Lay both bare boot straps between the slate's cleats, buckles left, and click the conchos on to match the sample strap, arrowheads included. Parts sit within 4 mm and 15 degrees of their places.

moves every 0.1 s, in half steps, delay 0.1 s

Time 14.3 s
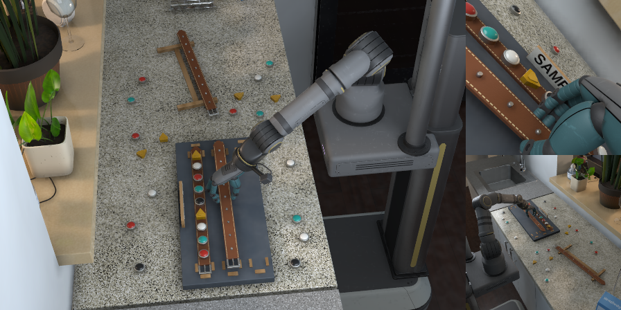C546 R480858560500600500401500489025t513520604i518558606m503558605e567780603

hold
hold
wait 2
R500498504
hold
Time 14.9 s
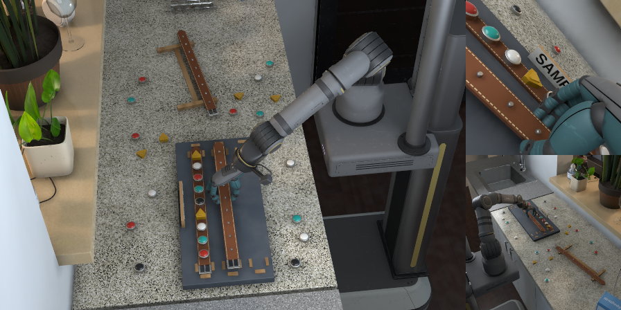C546 R480858559500600499401500489025t513520604i518558606m503558605e567780603

hold
hold
R497506503500504500500
R497512503502504499500
R497516503
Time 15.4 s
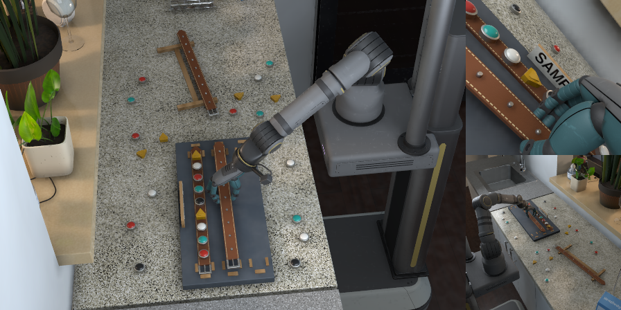C546 R480859560500600499400500490025t513520604i518558606m503558605e567780603

R496512502
R499508503i499490497
Rt501510498i499493498m501496499
Rt500504500i500498500m500499500
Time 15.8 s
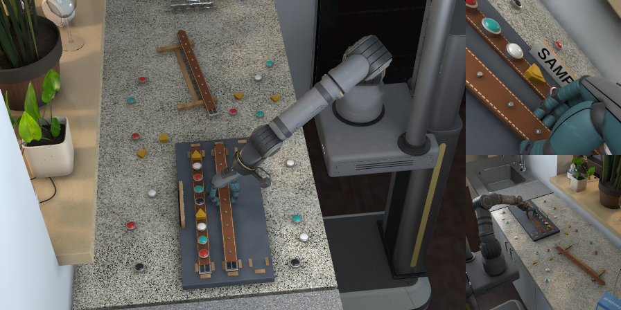C546 R479861560500600500400500491025t513520604i518557605m503558605e566781602

R499500503t500499500i500501500m500501500
Rt500499500i500502500
R498500501t500499500i500502500m500502500
Rt500498500i500503500m500503500
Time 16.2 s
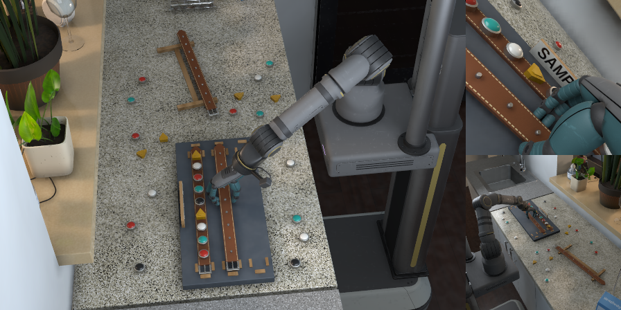C546 R479861560500600500400500491028t513518605i518559605m504559605e567781602

Rt500495500i500507500m500507500
Rt500493500i500509500m500507500
Rt500496500i500508500m500505500
hold
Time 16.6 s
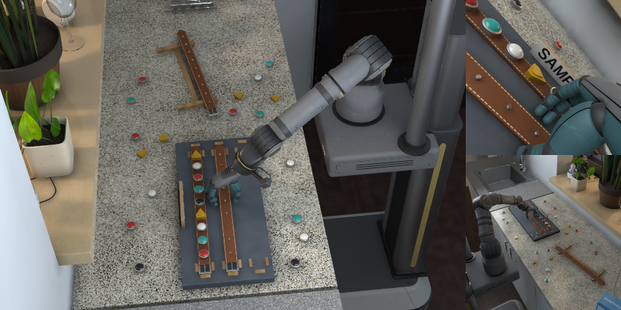C546 R479861560500600500400500491040t512513605i518566605m503565605e566781602

R498496505t500499500i500504500m500503500
R497484512i499500500
R493470529i500499500
R490458555500498500500i500498500
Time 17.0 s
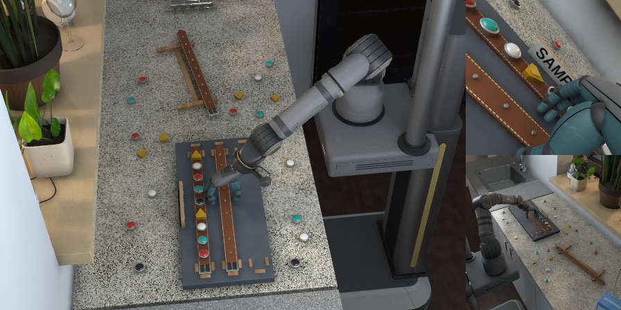C546 R479859561500600500400500491044t512512605i518569605m503568605e566781602

R486458585m500499500
R481468609500496500500
R479480624500494500500
R477492629
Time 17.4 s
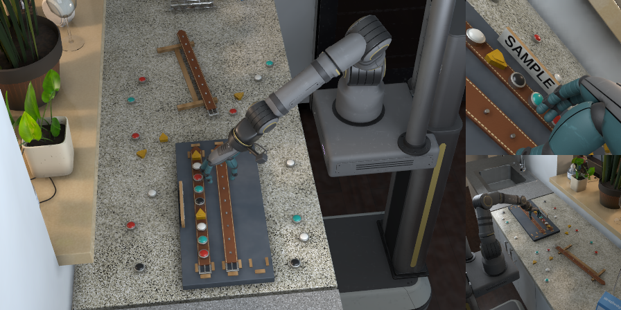C546 R477853575500600500401500489044t512512605i518568605m503568605e566773610

R476496631502494499500
R476500631
R477498633500494500500
R476500631500494500500
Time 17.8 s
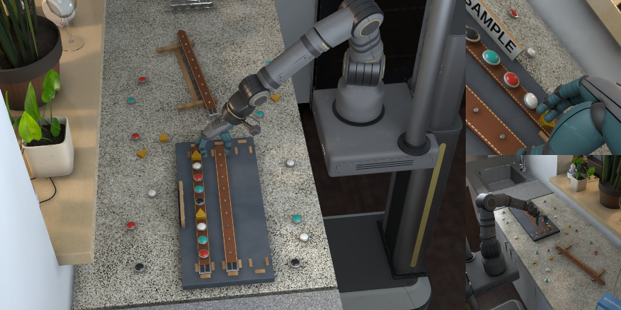C546 R473852595500600501401500486043t512512605i518568605m503567605e563766624

R476500631500494500500
R476502631500494500500
R476502631
R477502633500496500500
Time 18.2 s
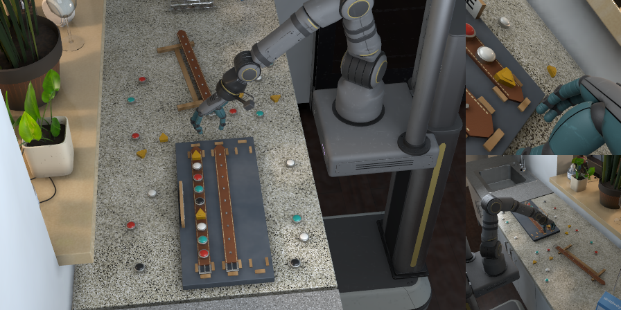C546 R469853620500600500402500482043t512512605i518568605m503567605e559763637

R477504633502494499500
R477504633502494499500
R475504634500494500500
R475504634500494500500e461512520
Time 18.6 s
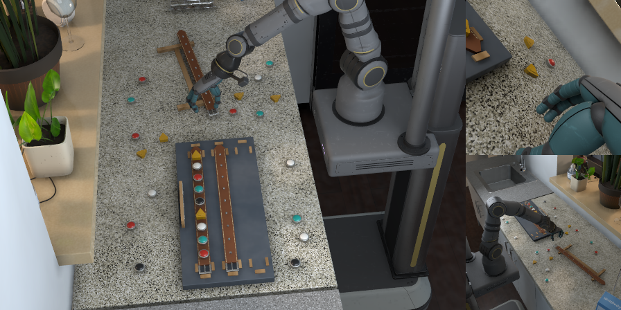C546 R465853643500600500402500479043t512512605i518568605m503567605e555763645

R477504633500494500500
R478504631501494502500
R478504631501494502500
R478504631500494500500
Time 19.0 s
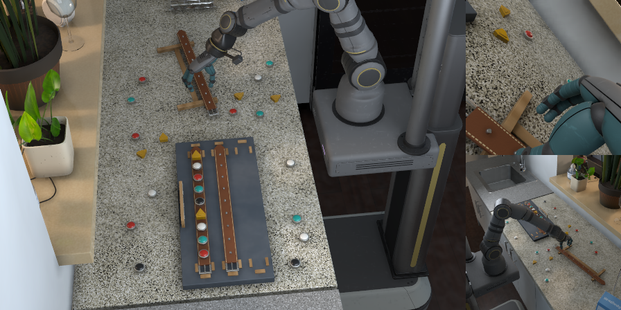C546 R461854665500600500403500476043t512512605i518568605m503567605e548766649

R477504629500494500500
R478504622
R483506604501496502500
R487510574
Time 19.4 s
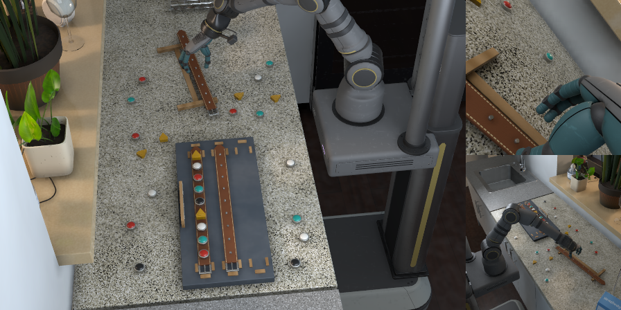C546 R457855685500600500404500473043t512512605i518568605m503567605e538771656

R494512544
R496510520
R499504507
hold
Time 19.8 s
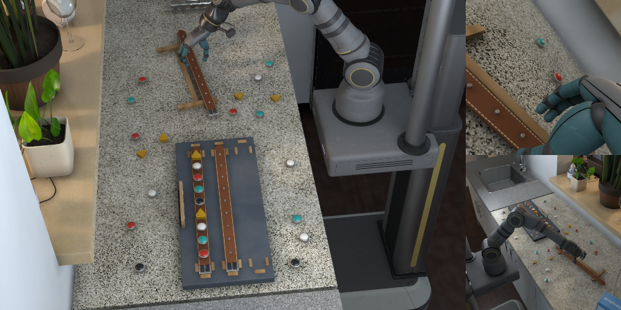C546 R456857695500600500404500472043t512512605i518568605m503567605e534775660

hold
hold
hold
R499500498
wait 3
R499514498499498498500
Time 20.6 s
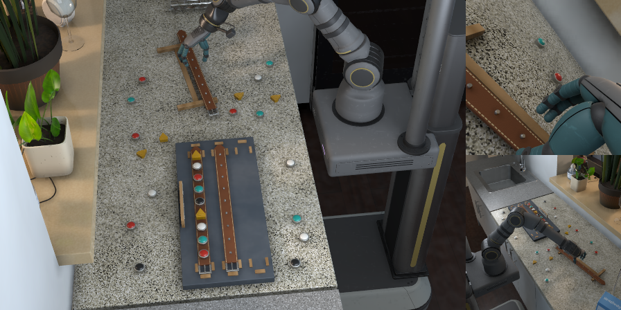C546 R455857695500600500404500472043t512512605i518568605m503567605e534775660

R500528496
R499538498
R500534500t500503500i500497500m500497500
R500524500t500508500i500492500m500492500
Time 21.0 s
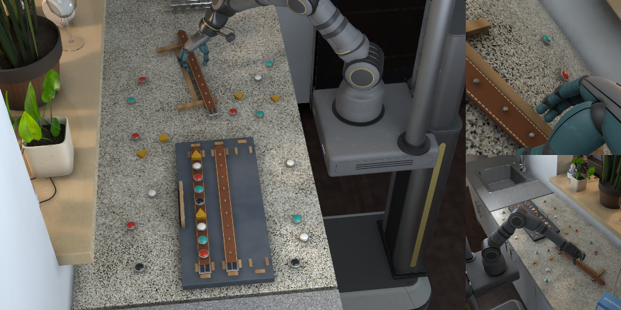C546 R455861694500600500404500471043t512512605i518568605m503567605e532776661

R500516500t500512500i500488500m500488500
Rt500512500i500488500m500488500
Rt500502500i500498500m500499500
Rt501506498i500498499m500500499
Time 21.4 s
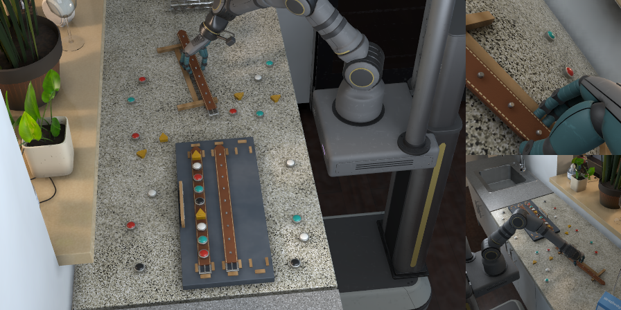C546 R455864694500600500404500471026t512519605i518558606m503558606e531777662

Rt501512496i500495498m500499498
R500502500t501514496i499493497m500497498
Rt501512497i499492498m500496499
Rt501513497i499490498m500494499
R500498500
R500486496
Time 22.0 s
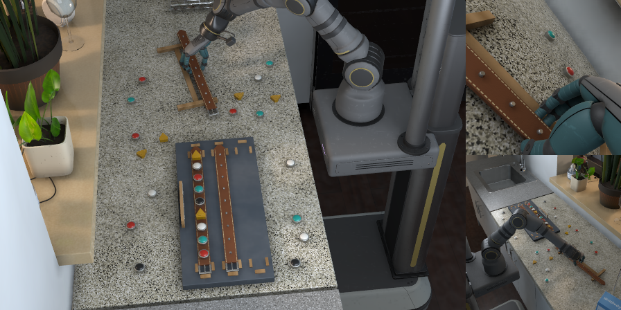C546 R456864694500600500404500471025t512521604i517558605m503559605e531777662

R503474488
R512468458500502500500
R522470427500504500500
R530474397500504500500
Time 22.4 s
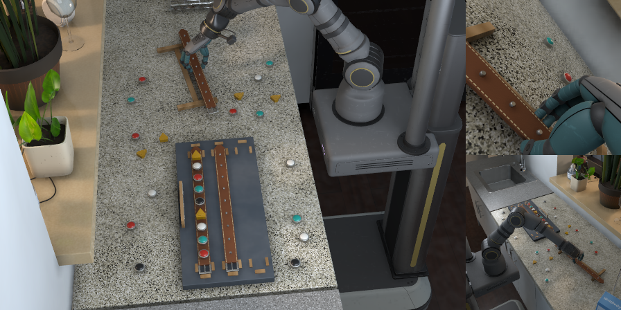C546 R457860691500600500404500472025t513520604i517558605m503558605e533775660

R533474384500504500500
R537478378500504500500
R537482378499504498500
R538488375499504498500
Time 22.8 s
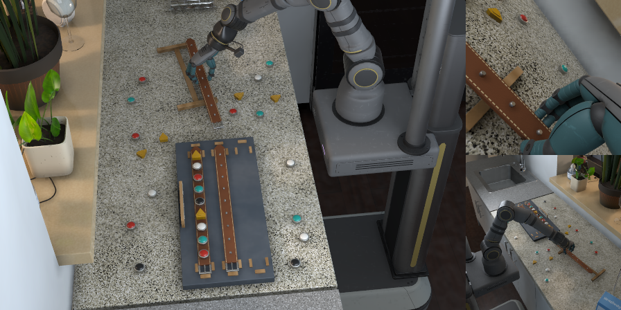C546 R463856671500600500403500474025t513520604i517558605m503558605e545767653

R537492376499504498500
R538496374500506500500
R537498376500506500500
R538500375
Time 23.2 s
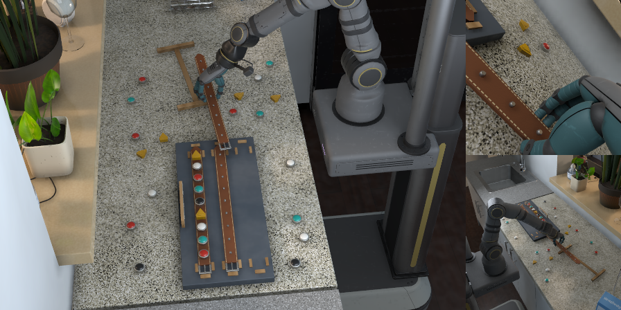C546 R469855649500600500403500478025t513520604i517558605m503558605e556763648

R537500376499504498500
R536500379497504499500
R533498382497506499500
R535500383
